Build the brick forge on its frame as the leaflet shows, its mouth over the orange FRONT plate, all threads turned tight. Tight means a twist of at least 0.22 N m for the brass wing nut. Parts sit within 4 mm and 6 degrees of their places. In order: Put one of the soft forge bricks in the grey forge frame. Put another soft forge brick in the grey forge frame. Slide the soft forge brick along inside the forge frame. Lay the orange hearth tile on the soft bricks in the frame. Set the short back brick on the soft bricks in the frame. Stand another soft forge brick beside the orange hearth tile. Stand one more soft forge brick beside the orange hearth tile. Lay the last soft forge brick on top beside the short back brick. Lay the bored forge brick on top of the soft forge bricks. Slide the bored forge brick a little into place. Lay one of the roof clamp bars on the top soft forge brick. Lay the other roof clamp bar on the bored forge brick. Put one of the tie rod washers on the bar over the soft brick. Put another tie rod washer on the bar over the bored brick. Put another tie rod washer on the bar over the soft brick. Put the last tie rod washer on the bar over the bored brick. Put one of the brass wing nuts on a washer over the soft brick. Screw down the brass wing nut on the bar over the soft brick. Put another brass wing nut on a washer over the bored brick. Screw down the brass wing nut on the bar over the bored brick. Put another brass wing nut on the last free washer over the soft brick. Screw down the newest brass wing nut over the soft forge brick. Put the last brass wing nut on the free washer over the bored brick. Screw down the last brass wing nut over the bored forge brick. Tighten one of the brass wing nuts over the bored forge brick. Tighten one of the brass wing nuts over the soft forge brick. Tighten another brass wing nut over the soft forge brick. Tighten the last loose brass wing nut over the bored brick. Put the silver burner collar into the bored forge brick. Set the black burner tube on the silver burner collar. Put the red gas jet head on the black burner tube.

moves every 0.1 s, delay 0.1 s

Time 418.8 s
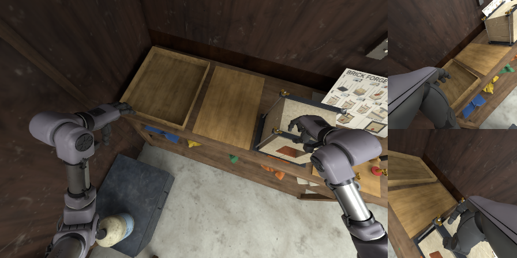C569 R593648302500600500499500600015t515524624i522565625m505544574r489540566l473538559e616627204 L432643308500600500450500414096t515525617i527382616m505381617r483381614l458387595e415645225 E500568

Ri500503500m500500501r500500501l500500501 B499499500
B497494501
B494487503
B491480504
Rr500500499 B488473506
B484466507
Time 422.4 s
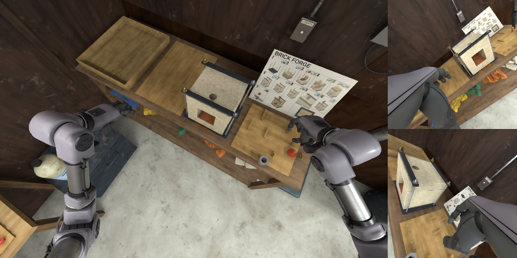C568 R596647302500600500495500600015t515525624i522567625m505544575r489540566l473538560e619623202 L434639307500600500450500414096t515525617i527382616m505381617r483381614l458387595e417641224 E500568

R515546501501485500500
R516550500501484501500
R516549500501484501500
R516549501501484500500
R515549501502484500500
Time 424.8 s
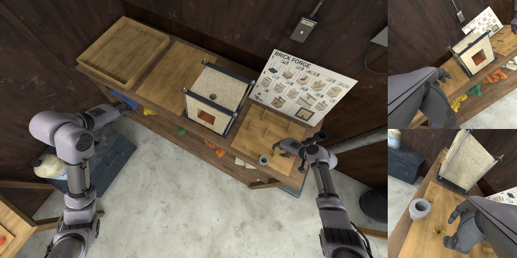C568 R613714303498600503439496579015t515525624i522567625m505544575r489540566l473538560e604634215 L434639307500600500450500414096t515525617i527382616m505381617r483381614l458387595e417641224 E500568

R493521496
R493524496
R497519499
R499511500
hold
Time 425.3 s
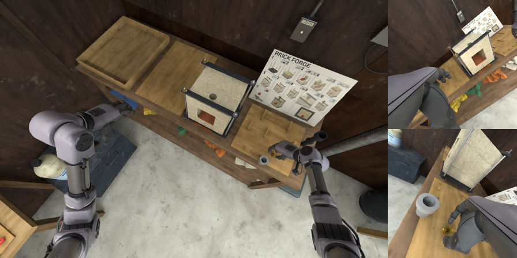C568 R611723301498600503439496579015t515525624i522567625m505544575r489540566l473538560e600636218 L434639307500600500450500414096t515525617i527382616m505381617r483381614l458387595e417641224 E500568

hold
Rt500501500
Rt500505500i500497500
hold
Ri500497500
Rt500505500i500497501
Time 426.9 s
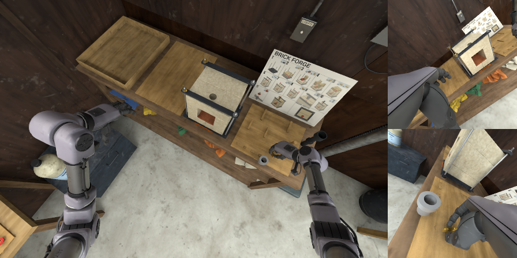C568 R611723301498600503439497579003t514533624i521558626m505544572r489540564l473538557e599637219 L434639307500600500450500414096t515525617i527382616m505381617r483381614l458387595e417641224 E500568

Rm500500497r500500497l500500498
Rt503513497m500500497l500500498
R500500500m500500497r500500497l500500498
R500497500
R500491500t504512496m500500497r500501497l500501498
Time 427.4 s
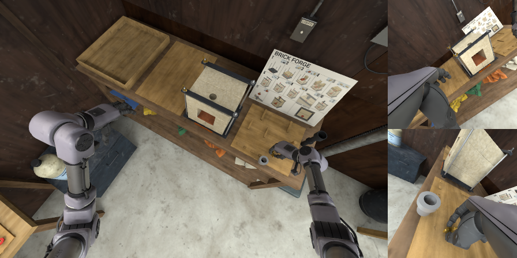C568 R611723301498600503439497579002t514534625i521558626m505544567r489540559l473538554e600637219 L434639307500600500450500414096t515525617i527382616m505381617r483381614l458387595e417641224 E500568

R498479502500502500500t504508498i499491497m500500497l500501498
R495468504500505500500t504505499i500494498m500501498r500501499
R488464509500511500500t503506498r500501500l500501500
R481464515500516500500t502508498i499492497
R477465517500518501500t501510497i499491497l500501500
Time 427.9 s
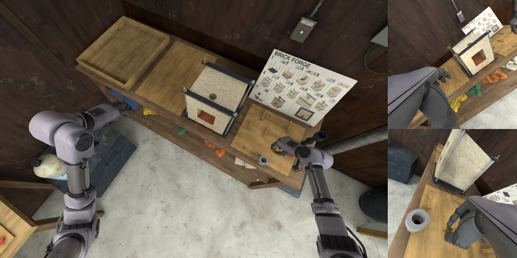C568 R607708304499600503449497586004t516533625i521559626m505545564r488542557l473539553e602636210 L434639307500600500450500414096t515525617i527382616m505381617r483381614l458387595e417641224 E500568

R477465518501519501500t501511497i499490496m500500499r500501499l500501499
R478466518500519500500t502512497i499489496
R477467520500520500500t503513496i499488495l500500499
R478467524500520500500m500500499l500500499
R480467527500519500500r500500499
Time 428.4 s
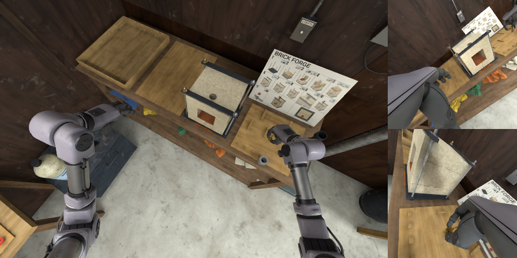C568 R596692313499600503479496598003t514533625i521558626m505545564r488543556l472540552e592642208 L434639307500600500450500414096t515525617i527382616m505381617r483381614l458387595e417641224 E500568

R481467530500519500500
R482467533500519499500
R483467538500519499500
R484467541500519500500
R485467544499518500500
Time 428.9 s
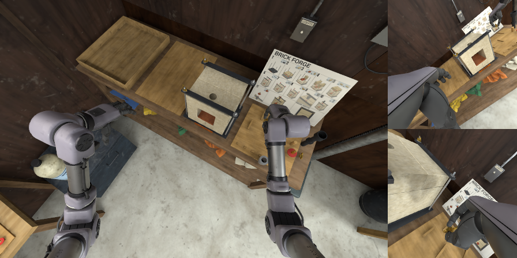C568 R585671333500600504519496598003t514534624i521558625m505545563r488543556l472540551e571645227 L434639307499600500450500414096t515525617i527382616m505381617r483381614l458387595e417641224 E500568

R486469545499517499500
R487470546500517499500
R488470546500517500500
R488470546500518500500
R489473543500516499500
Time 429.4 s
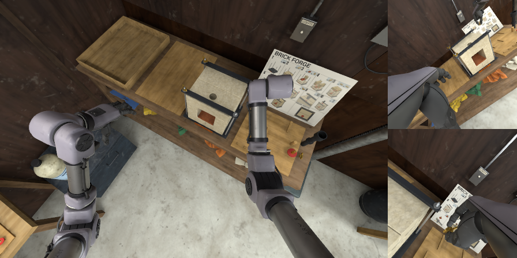C568 R579654357501600503551497586003t514534624i521558625m505545563r488543556l472540551e555632255 L434639307499600500450500414096t515525617i527382616m505381617r483381614l458387595e417641224 E500568

R491486533500512499500
R494498521500508499500
R497506509500504500500
R499506505t504510497i499490496
Rt503507498i499493498
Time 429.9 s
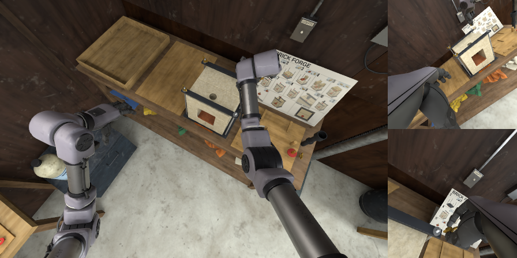C568 R575650370502600503565497576003t514534624i521558625m505545563r488543556l472540551e550618270 L434639307500600500450500414096t515525617i527382616m505381617r483381614l458387595e417641224 E500568

Rt503506499i499494499m500500502r500500502l500500501
Rm500500503r500499503l500499502
Ri499493498
hold
hold
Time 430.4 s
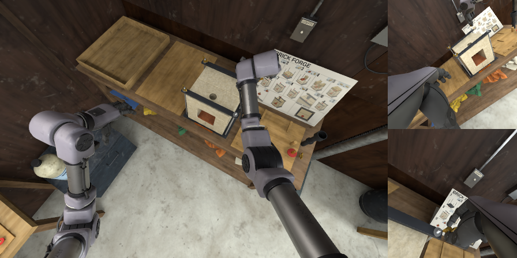C568 R575651371502600503564497576004t516533625i521559626m505545566r488542558l473539553e550618271 L434639307500600500450500414096t515525617i527382616m505381617r483381614l458387595e417641224 E500568

R494502504
R490504507
R491504506
R496504503
R499503501
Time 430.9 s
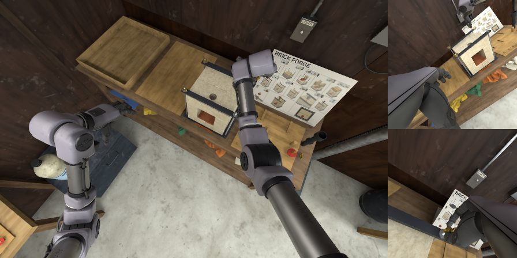C568 R572652373502600503564497576004t516533625i521559626m505545566r488542558l473539553e549616272 L434639307500600500450500414096t515525617i527382616m505381617r483381614l458387595e417641224 E500568

R500501500
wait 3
R500501500
R500502500
R500503500
hold
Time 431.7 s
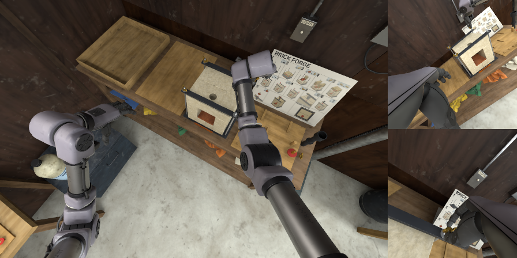C568 R572653373502600503564497576004t516533625i521559626m505545566r488542558l473539553e549616272 L434639307500600500450500414096t515525617i527382616m505381617r483381614l458387595e417641224 E500568

R501502500
R501502500
R500503500
R499502500
R499502500t500507498m500499501r500500501l500500501
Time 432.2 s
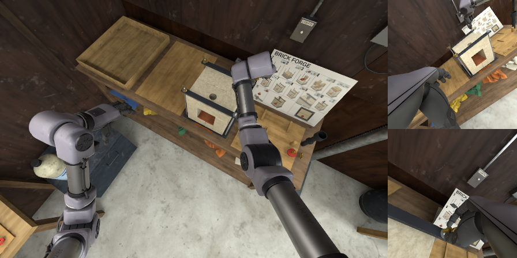C568 R572654373502600503564497576004t516533625i521559626m505545566r488542558l473539553e549616272 L434639307500600500450500414096t515525617i527382616m505381617r483381614l458387595e417641224 E500568

R500503500
R500505500
R500506500
R500506500
R500504499
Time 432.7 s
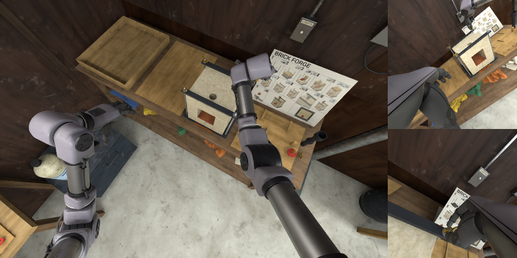C568 R572657373502600503564497576003t514533625i521559626m505544567r488542559l473539554e549616272 L434639307500600500450500414096t515525617i527382616m505381617r483381614l458387595e417641224 E500568

R500499500t502506499
hold
hold
Rt502507498
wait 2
R500500499t502504499i500495498
Rt501501500i500499500
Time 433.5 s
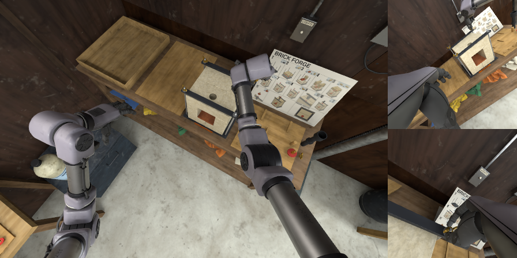C568 R572657373502600503564497576003t515533625i521559626m505544567r488542559l473539554e549616272 L434639307500600500450500414096t515525617i527382616m505381617r483381614l458387595e417641224 E500568

Rt500499500i500501500
hold
Rt500499500
Rt500499500i500501500
Rt500496500i500503500
Rt500494500i501507499m500500503r500499502l500499502
Rt500492500i501509499m500500505r500499504l500499504
Rt500490500i501510500m500500506r500499505l500499504
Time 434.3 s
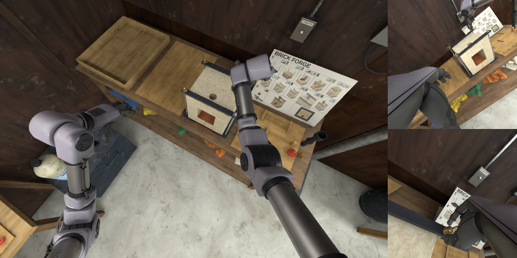C568 R572657373502600503564497576011t515528625i522565626m505544568r488541560l473539555e549616271 L434639307500600500450500414096t515525617i527382616m505381617r483381614l458387595e417641224 E500568

Rt500491499i501508500r500499504l500499503
Rm500500503
Rr500500502l500500501
Rt500499500r500500501l500500501
R498499500
